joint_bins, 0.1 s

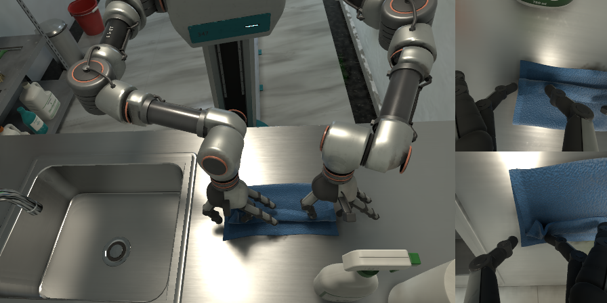R joints 89 17 -94 82 79 -82 -17, 702 -82 36, 19 -2 -98, 11 99 0, 45, tips 0 -32 145, 23 103 129, 0 30 147, -23 103 129. L joints 95 20 -106 56 -83 71 -61, 724 149 34, 19 -2 -98, -10 -99 0, 46, tips 0 33 145, 23 -103 129, 0 -31 146, -23 -101 130. Torso joints 686. Base. Camera 965 -54 716, -56 -2 -83, 12 99 -10

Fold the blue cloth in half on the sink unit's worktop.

131 130 129 131 127 126 129 90 128 128 128 128 128 128 128 128 128 128 128 128 132 130 129 130 127 128 128 94 128 128 128 128 128 128 128 128 128 128 128 128 128 128 128 128
